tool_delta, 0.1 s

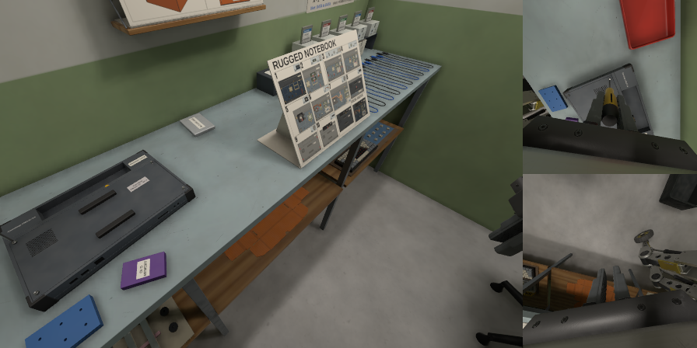R 393 330 161, 0 100 0, -29 0 -96, 13. L -507 285 203, 0 100 0, -25 0 97, 21. Base. Camera 1306, 0 72 69, 100 0 0

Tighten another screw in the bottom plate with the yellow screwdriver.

L500500500500500488479
